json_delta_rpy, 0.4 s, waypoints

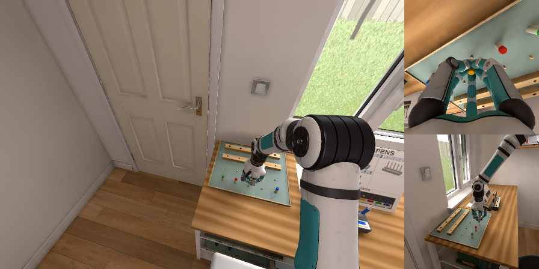R 566 110 68, 0 0 -100, 99 15 0, 9, tips 0 -13 146, 11 -3 146, 7 9 147, -7 11 147, -12 -4 147. Base. Camera 23 211 845, 70 21 -68, 28 -96 0

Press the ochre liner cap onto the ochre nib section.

{"arm": {"position": {"x": -7.9, "y": -44.0, "z": 70.0}, "rotation": {"roll": -0.1, "pitch": 0.0, "yaw": -0.5}, "grip": 0.00, "thumb": {"thumb_x": 0.0, "thumb_y": 6.0, "thumb_z": -3.0}, "index": {"index_x": -7.9, "index_y": 1.0, "index_z": -4.0}, "middle": {"middle_x": -6.5, "middle_y": -8.5, "middle_z": -5.6}, "ring": {"ring_x": 5.5, "ring_y": -8.5, "ring_z": -5.5}, "little": {"little_x": 9.0, "little_y": 4.0, "little_z": -5.0}}, "base": {"forward": 0.1, "left": 0.0, "turn_left": 0.0}}
